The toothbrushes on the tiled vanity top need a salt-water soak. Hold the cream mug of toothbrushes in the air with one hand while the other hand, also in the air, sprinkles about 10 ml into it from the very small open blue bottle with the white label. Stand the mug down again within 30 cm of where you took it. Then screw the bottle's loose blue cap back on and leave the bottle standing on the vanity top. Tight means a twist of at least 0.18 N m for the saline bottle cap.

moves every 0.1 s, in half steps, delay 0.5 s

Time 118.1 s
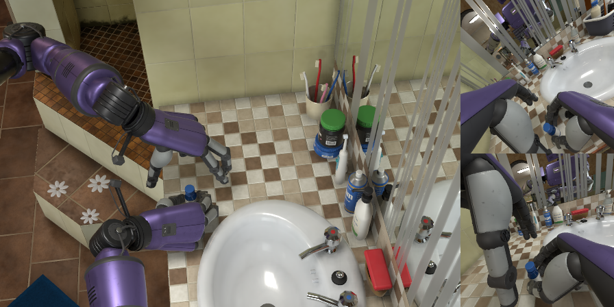C552 R456891516509564577599499490027t526554717i541607719m512608719r482575598l461573589e427851344 L456866518500600500401500488168t526519716i541317718m511317719r483430616l463432604e336816601

hold
Rt501524493
hold
hold
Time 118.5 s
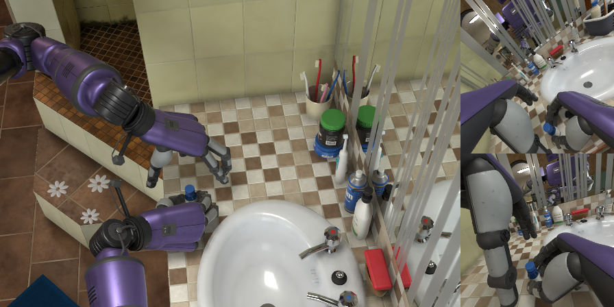C552 R456891516509564577599499490027t526554717i541607719m512608719r482575598l461573589e427851344 L456866518500600500401500488168t526519716i541317718m511317719r483430616l463432604e336816601

hold
hold
hold
hold
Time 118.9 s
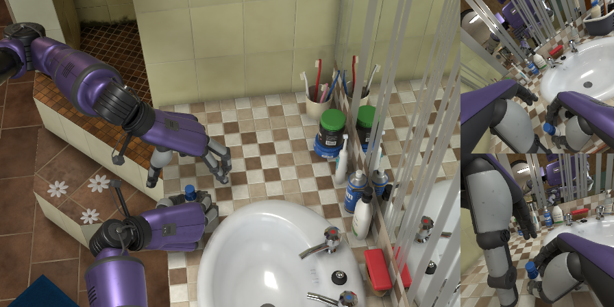C552 R456891516509564577599499490027t526554717i541607719m512608719r482575598l461573589e427851344 L456866518500600500401500488168t526519716i541317718m511317719r483430616l463432604e336816601

hold
hold
hold
hold
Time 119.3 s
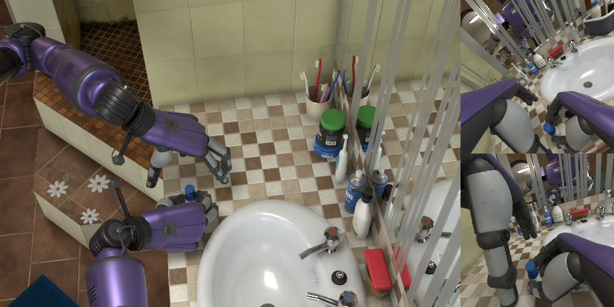C552 R456891516509564577599499490027t526554717i541607719m512608719r482575598l461573589e427851344 L456866518500600500401500488168t526519716i541317718m511317719r483430616l463432604e336816601

hold
hold
hold
hold
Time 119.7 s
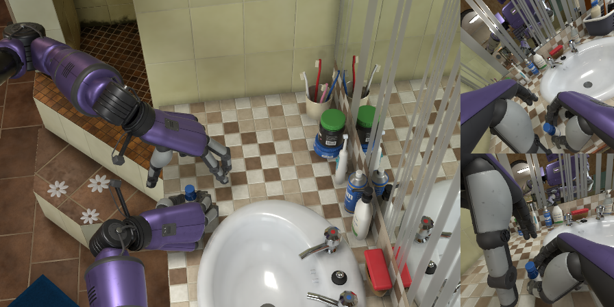C552 R456891516509564577599499490027t526554717i541607719m512608719r482575598l461573589e427851344 L456866518500600500401500488168t526519716i541317718m511317719r483430616l463432604e336816601

hold
hold
hold
hold
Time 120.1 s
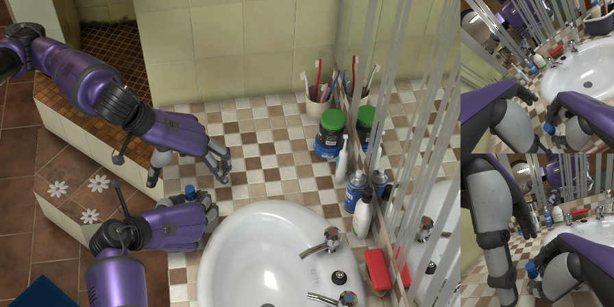C552 R456891516509564577599499490027t526554717i541607719m512608719r482575598l461573589e427851344 L456866518500600500401500488168t526519716i541317718m511317719r483430616l463432604e336816601

hold
hold
Lt500490502i500503501m500504500
L498500501t500482502i500511501m500512500
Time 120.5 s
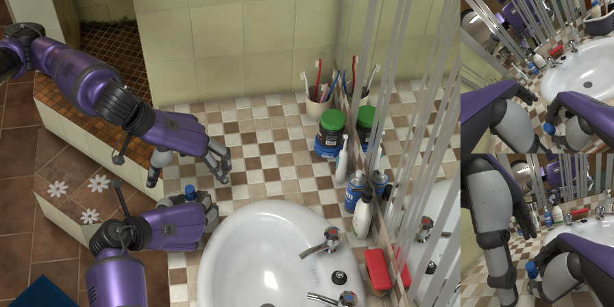C552 R456891516509564577599499490027t526554717i541607719m512608719r482575598l461573589e427851344 L456866518500600500401500488168t526519716i541317718m511317719r483430616l463432604e336816601

L498502501500498500500t500484501i500512501m500512500
Lt500489500i500510500m500512500
L496500499500498500500t500489499i500510499m500512500
L496502499500496500500t500487500i500510500m500512500
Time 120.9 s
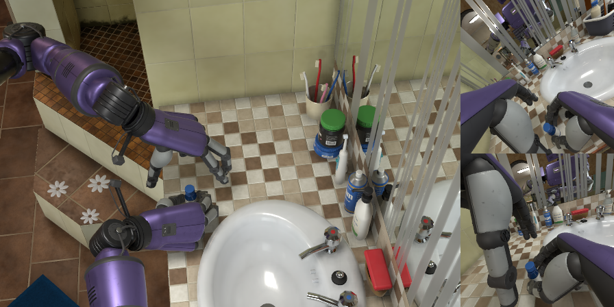C552 R456891516509564577599499490027t526554717i541607719m512608719r482575598l461573589e427851344 L456866518500600500401500488168t526519716i541318718m511317719r483430616l463432604e336816601

Lt500487500i500510500m500512500
L498504501502496499500t500487500i500512500m500512500
L498502501502496499500t500489500i500511500m500512500
Rt502525493i498490497 L497502499500496500500t500491500i500511500m500512500
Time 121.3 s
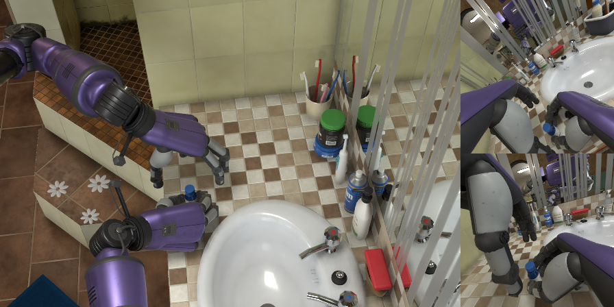C552 R456891516509564577599499490027t526554717i541607719m512608719r482575598l461573589e427851344 L456866518500600500401500487141t527499718i541332720m511332719r483430616l463432604e336817601

L497504499500496500500t500491500i500511500m500512500
L496504501500496500500t500491500i500511500m500512500
L496504501500496500500t500492500i500512500m500512500
L498502501500496500500t500492500i500512500m500512500
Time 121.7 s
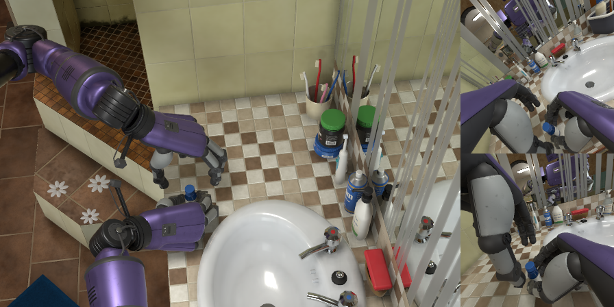C552 R456891516509564577599499490027t526554717i541607719m512608719r482575598l461573589e427851344 L456867518500600500401500484108t527482718i541347720m511348719r483430616l463432604e336818600

L497504499t500492500i500512500m500512500
L497502499500496500500t500491500i500513500m500512500
L496502499t500491500i500513500m500512500
L496502501502496499500t500491500i500512500m500505500
